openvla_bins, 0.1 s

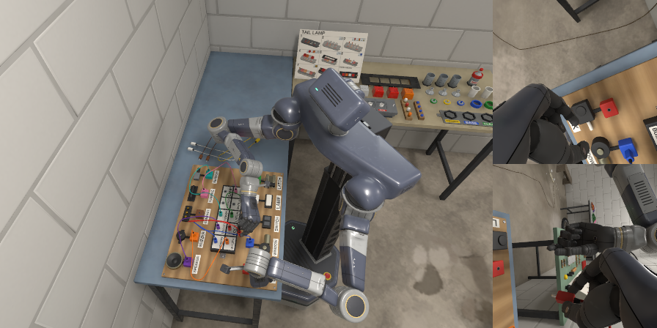R -19 250 1149, -51 81 30, 52 57 -64, 3, tips 15 33 124, 16 57 126, 7 45 63, -10 43 56, -22 42 51. L 31 371 1132, 0 -14 99, -13 -98 -14, 12, tips 15 -28 124, 15 -67 125, 6 -43 74, -10 -41 66, -21 -39 60. Base. Camera 1289, 0 -61 -79

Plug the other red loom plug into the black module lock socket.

133 146 135 128 123 129 0 128 128 128 128 128 128 128 128 128 128 128 128 128 128 128 130 132 125 125 126 105 34 128 128 128 128 128 128 128 128 128 128 128 128 128 128 128 128 128 128
